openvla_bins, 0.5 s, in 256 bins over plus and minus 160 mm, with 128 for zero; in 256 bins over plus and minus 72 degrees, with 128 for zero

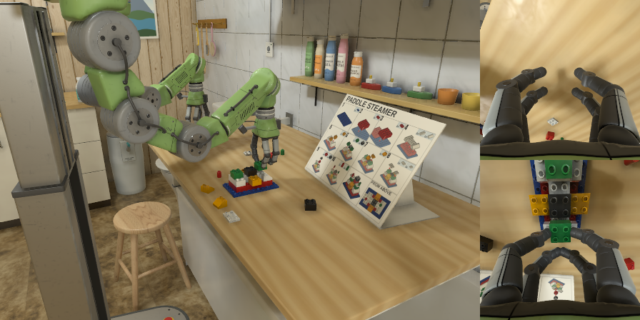R 83 6 1138, 3 93 37, -41 -33 85, 25, tips 18 -19 145, 18 22 146, -18 5 146, -18 -4 146. L -178 -148 1502, 2 93 36, 38 -34 86, 42, tips 19 29 147, 18 -29 147, -18 -29 147, -18 29 146. Base. Camera 1360, -2 -93 -36

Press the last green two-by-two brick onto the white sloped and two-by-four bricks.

125 134 129 127 128 130 20 128 128 128 128 128 128 128 128 128 128 128 128 128 128 128 128 128 128 86 128 128 128 128 128 128 128 128 128 128 128 128 128 128 128
